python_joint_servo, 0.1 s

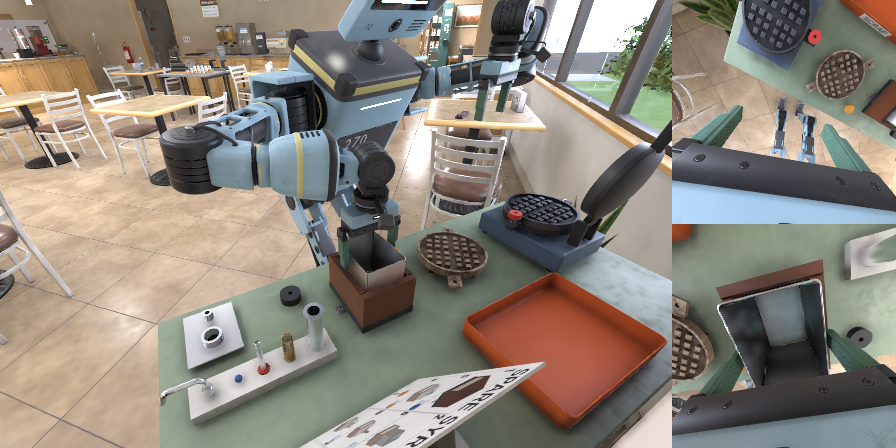R joints 117 67 -97 127 -94 85 -106, 401 -296 135, 0 0 -100, -25 -97 0, 110. L joints 126 38 -66 115 111 -114 83, 399 166 358, 0 1 -100, 0 -100 -1, 110. Torso joints 406. Base. Camera 759 -692 555, -64 54 -54, 66 75 -3
right.servo_j([2.035, 1.163, -1.687, 2.208, -1.640, 1.478, -1.841])
right.gripper.move(0.110)
left.servo_j([2.202, 0.668, -1.151, 2.010, 1.933, -1.982, 1.444])
left.gripper.move(0.110)
torso.move(0.406)
base.move(0.000, 0.000, 0.000)

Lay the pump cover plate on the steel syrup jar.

right.servo_j([2.080, 1.165, -1.688, 2.213, -1.601, 1.501, -1.842])
left.servo_j([2.200, 0.669, -1.152, 2.011, 1.931, -1.980, 1.444])
